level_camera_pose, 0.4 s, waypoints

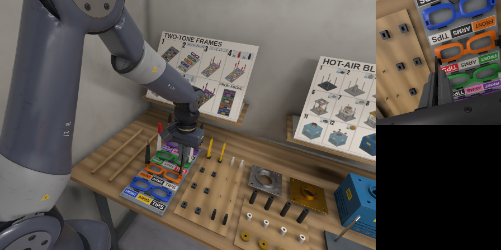R 19 455 489, 0 100 1, -91 0 41, 4. Camera 568, 4 55 83, 100 -8 0
R505614372500600501409500541004

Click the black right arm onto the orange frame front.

R505615372500600500409500540000
